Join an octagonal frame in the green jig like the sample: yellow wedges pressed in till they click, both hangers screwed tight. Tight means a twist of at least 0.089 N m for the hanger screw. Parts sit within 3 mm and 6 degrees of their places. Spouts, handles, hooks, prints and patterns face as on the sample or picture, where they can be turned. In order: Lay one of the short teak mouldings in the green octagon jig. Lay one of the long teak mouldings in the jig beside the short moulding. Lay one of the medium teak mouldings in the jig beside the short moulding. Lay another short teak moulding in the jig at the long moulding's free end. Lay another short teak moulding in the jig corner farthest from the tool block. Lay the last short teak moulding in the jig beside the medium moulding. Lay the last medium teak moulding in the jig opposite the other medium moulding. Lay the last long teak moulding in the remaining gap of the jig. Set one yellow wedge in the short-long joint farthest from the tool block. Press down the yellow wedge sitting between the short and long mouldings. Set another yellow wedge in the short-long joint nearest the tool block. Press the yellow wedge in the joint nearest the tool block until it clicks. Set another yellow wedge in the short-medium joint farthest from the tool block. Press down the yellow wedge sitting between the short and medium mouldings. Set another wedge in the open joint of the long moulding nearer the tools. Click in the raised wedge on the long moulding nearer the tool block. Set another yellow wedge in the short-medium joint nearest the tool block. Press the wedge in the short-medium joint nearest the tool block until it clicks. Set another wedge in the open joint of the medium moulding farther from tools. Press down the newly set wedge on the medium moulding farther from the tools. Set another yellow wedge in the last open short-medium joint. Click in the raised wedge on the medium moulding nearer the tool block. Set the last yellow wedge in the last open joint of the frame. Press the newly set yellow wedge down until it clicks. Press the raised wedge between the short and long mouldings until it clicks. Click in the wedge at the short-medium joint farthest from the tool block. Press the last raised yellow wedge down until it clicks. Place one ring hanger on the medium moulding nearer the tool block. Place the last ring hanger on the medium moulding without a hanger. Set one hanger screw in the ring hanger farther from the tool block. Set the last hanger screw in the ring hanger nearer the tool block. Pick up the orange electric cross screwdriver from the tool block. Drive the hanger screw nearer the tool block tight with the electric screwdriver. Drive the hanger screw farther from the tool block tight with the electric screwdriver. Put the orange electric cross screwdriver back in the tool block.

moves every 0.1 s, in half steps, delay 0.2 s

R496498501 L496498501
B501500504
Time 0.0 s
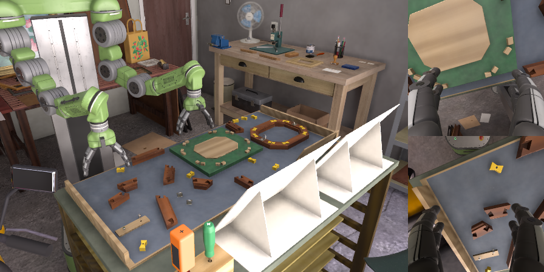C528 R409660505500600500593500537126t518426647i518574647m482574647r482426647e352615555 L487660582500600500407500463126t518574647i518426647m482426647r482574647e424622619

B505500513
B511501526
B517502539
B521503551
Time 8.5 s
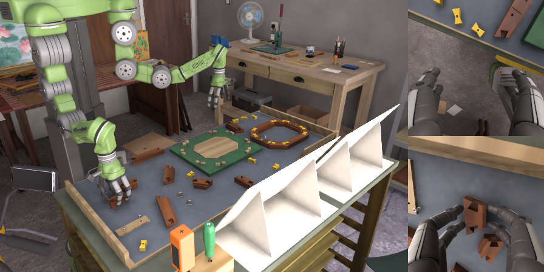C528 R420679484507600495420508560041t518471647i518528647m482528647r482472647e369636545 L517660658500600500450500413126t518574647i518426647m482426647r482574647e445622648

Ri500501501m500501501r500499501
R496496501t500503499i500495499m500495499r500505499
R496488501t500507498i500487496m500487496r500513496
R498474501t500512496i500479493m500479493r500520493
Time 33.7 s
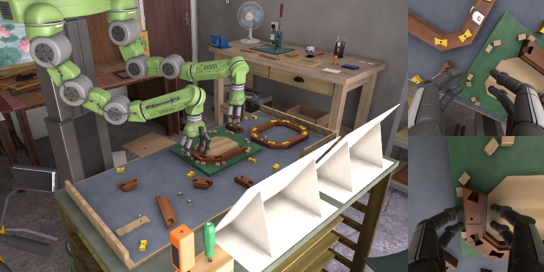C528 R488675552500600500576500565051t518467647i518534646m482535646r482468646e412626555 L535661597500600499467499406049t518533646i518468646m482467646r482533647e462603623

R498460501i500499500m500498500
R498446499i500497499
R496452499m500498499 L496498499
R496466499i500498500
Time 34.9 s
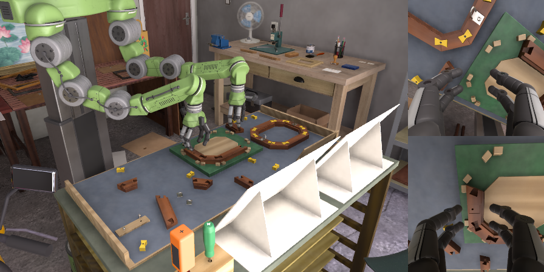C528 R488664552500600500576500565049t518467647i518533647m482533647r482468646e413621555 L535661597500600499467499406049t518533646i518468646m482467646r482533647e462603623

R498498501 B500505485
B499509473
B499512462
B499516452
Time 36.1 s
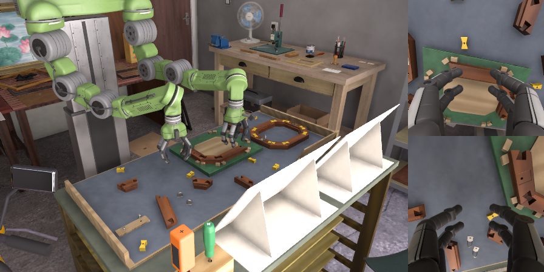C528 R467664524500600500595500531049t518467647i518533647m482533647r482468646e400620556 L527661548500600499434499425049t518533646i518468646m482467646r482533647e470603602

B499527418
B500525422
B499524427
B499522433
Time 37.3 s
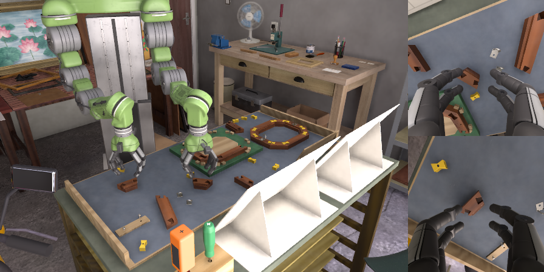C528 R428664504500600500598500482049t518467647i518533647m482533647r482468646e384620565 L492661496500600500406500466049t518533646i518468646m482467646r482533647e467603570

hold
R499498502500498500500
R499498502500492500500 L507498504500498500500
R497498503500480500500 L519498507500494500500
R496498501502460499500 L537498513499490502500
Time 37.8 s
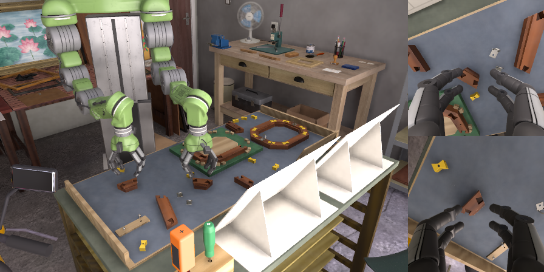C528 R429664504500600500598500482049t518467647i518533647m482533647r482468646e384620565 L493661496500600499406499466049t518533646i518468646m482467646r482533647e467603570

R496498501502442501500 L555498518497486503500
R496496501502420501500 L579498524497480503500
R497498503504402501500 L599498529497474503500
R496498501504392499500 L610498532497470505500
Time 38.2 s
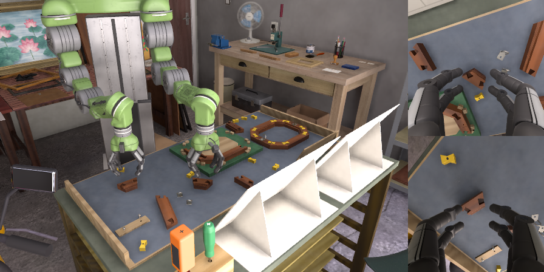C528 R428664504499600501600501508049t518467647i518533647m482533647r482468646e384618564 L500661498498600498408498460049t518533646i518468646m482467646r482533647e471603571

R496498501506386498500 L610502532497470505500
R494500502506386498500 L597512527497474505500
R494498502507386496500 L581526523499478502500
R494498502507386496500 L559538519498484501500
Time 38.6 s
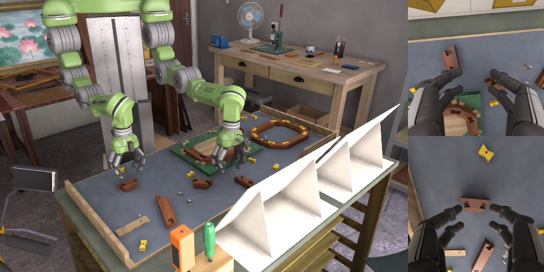C528 R428664504498600503569499573049t518467647i518533647m482533647r482468646e384615564 L522661504495600496418494443049t518533646i518468646m482467646r482533647e482601572

R496498501507388496500 L539542514498490501500
R496502501505398496500 L519536509
R496508501505414496500 L505522503499498498500
R495522504505434496500 L497510503
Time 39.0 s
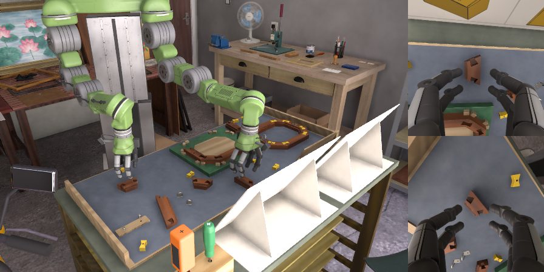C528 R428664504496600506496494600049t518467647i518533647m482533647r482468646e384610563 L535669507493600495426491434049t518533646i518468646m482467646r482533647e491602571

R497532503503454497500
R497534503501476498500
R499524502499490498500 L498496501
R497512503
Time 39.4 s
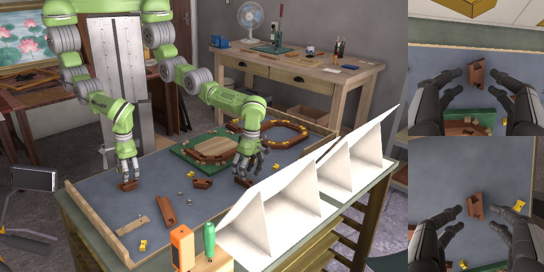C528 R427668504495600508449491585049t518467647i518533647m482533647r482468646e385609562 L536672508494600495426492433049t518533646i518468646m482467646r482533647e491603571

hold
hold
hold
hold
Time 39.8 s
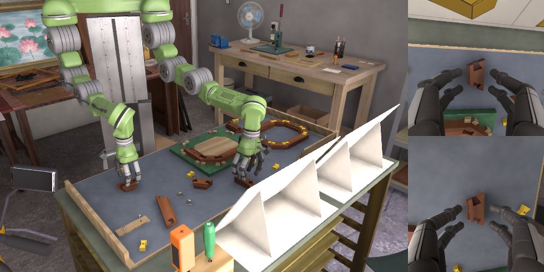C528 R427672504496600507445491583049t518467647i518533647m482533647r482468646e384611563 L536672507494600494426492433049t518533646i518468646m482467646r482533647e491603571

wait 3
L495508504
L493518504499500502500
L493520504
L497514503
L497516503
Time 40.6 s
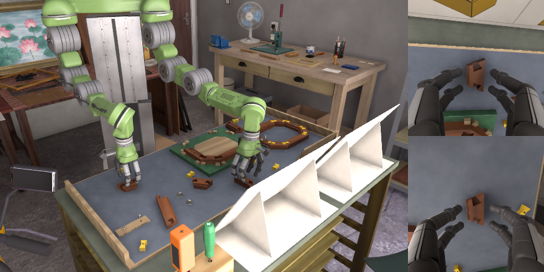C528 R427672504496600507445491583049t518467647i518533647m482533647r482468646e384611563 L536674507493600494426491433049t518533646i518468646m482467646r482533647e491604571

L497516503
L497510503
L497502503
hold
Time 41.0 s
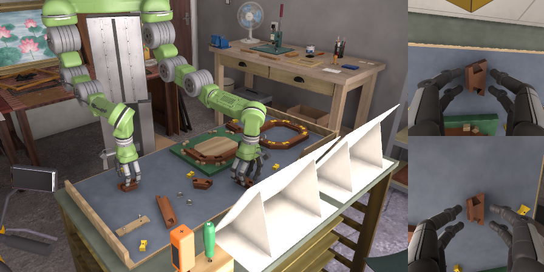C528 R427672504496600507445491583049t518467647i518533647m482533647r482468646e384611563 L536678508493600494426490433049t518533646i518468646m482467646r482533647e492605571

hold
L499500502499500498500t500497500i500502500m500503500r500497500
L499502502t500492500i500505500m500508500r500495500
Lt500495500m500510500
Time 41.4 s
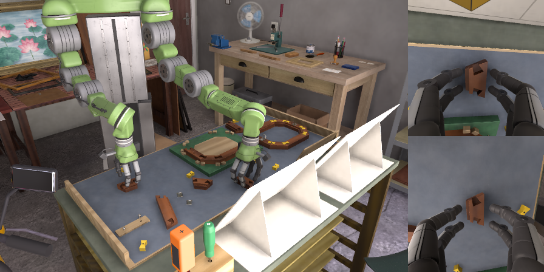C528 R427672504496600507445491583049t518467647i518533647m482533647r482468646e384611563 L536679508493600494426491433049t518533646i518468646m482467646r482533647e492605571

Lt500495500i500505500m500505500r500495500
Lt500496500i500504500m500504500r500495500
Lt500499500i500504500m500499500r500499500
L497496503t500497499i500504499m500505499r500496499
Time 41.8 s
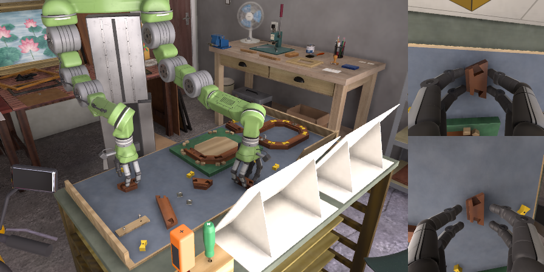C528 R427672504496600507445491583049t518467647i518533647m482533647r482468646e384611563 L536679508493600494426491433038t518527647i518472646m482474647r482528647e491606571

L497486503t500492498i500512497m500514496r500488497
L497472503501498498500t500486496i500519494m500521493r500480494
L499446511502490499500t500486496i500520494m500521493r500479494
L498430521502480499500r500480493
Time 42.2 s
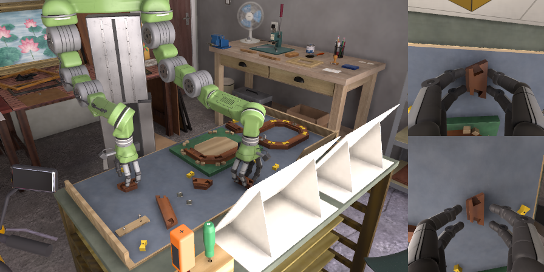C528 R427672504495600507445491583049t518467647i518533647m482533647r482468646e384611563 L536678508494600494426491433036t518526647i518474646m482475646r482527647e491606572

L499432542502462499500
L500448560504442501500
L502470582506418500500r500481494
L504488596506402500500
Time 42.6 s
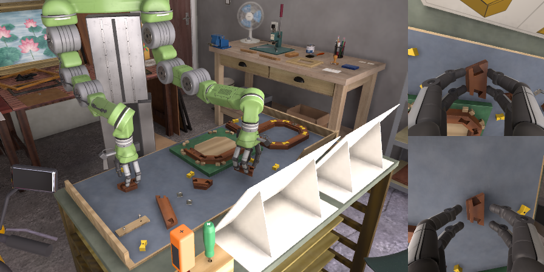C528 R427672504496600507445491583049t518467647i518533647m482533647r482468646e384611563 L536666513496600494441493420035t518525646i518474646m482475646r482526646e489604575

L502498607506392500500
L505498609506388498500
L504500611506386498500
L504500611503384497500
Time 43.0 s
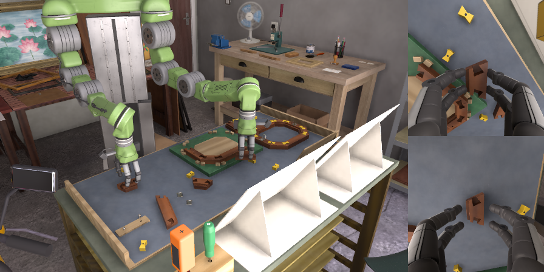C528 R427672504495600507445491583049t518467647i518533647m482533647r482468646e384611563 L537663532499600495505495400035t518525646i518474646m482475646r482526646e484612588

L504500613501384498500
L505500609499388496500
L504500598499400496500
L502500584499414496500e479516537
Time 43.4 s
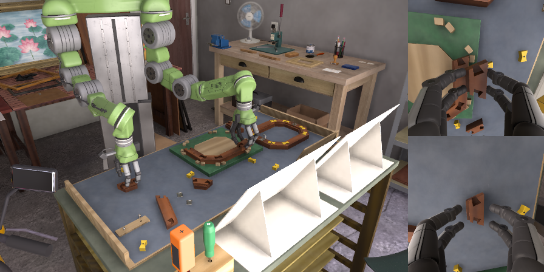C528 R427672504496600507445491583049t518467647i518533647m482533647r482468646e384611563 L539663554504600497575495434035t518525646i518474646m482475646r482526646e478619601

L501506564499434498500e483512528
Re503492497 L500514544498454499500
L499520525500476500500
R498498501 L499518511500490500500
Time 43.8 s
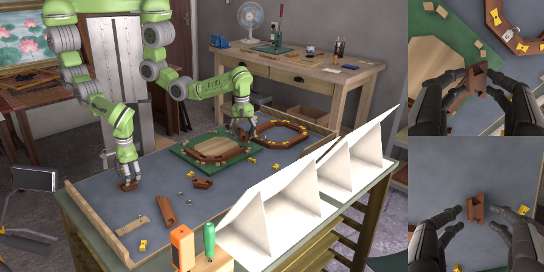C528 R427672504496600507445491583049t518467647i518533647m482533647r482468646e384611562 L540664570508600499598492484035t518525646i518474646m482475646r482526646e473624609

hold
L499502502
hold
hold
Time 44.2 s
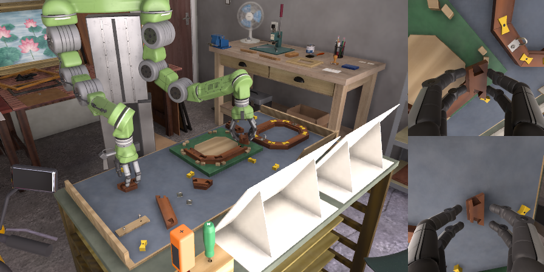C528 R427672504495600507445491583049t518467647i518533647m482533647r482468646e384610562 L540667572508600499599492491035t518525646i518474646m482475646r482526646e471626610

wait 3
L499506502500502500500
L499512504500504500500
L497516505500504500500
L497516503
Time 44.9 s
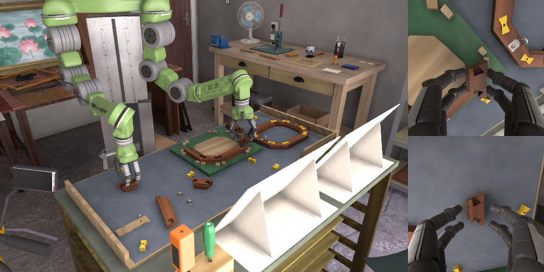C528 R427672504496600507445491583049t518467647i518533647m482533647r482468646e384610562 L540668572508600499599492490035t518525646i518474646m482475646r482526646e471626610

L494514502
L492508502
L492504502
L494506502
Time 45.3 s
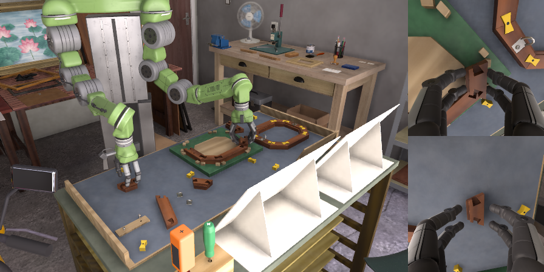C528 R427672504496600507445491583049t518467647i518533647m482533647r482468646e384610562 L540672572508600499599492489035t518525646i518474646m482475646r482526646e471628611

L499506502
L501506502
L501506502
L499504502
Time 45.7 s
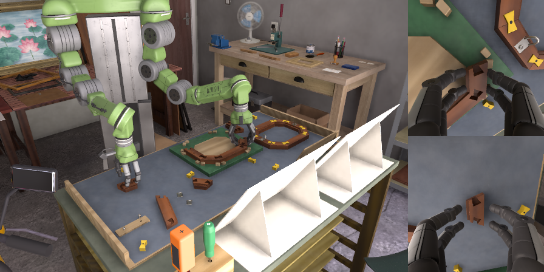C528 R427672504496600507445491583049t518467647i518533647m482533647r482468646e384610562 L539673572508600499599492489035t518525646i518474646m482475646r482526646e470629611

hold
L496498501
hold
hold
R499510502 L499500502t500490497i500515496m500515496r500486496
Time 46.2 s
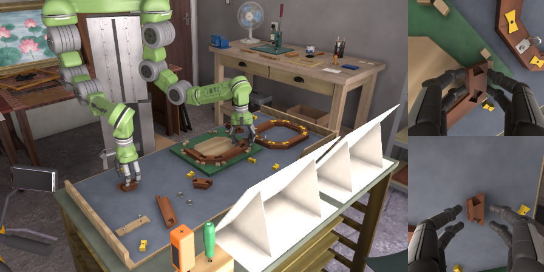C528 R427672504496600507445491583049t518467647i518533647m482533647r482468646e384610562 L540674572508600499599492489035t518525646i518474646m482475646r482526646e470629611

R497520503 L499502502t500497499i500505499m500505499r500495499
R497522503501500502500 Lt500501500i500499500m500499500r500501500
R496518501 Lt500501500i500499500m500499500r500501500
R498516501 Lt500502500i500498500m500499500r500502500
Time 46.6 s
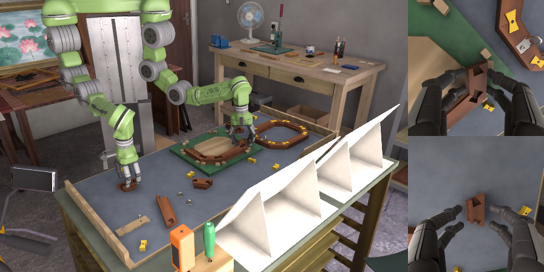C528 R427674504495600507445491583049t518467647i518533647m482533647r482468646e384611562 L540675572508600499599492489035t518525647i518474646m482475646r482526646e470630611

R498518501 Lt500502500i500498500m500498500r500502500
R498510501 Lt500506500i500495500m500494500r500506500
R499504502 Li500494500m500493500r500507500
Lm500493500r500507500
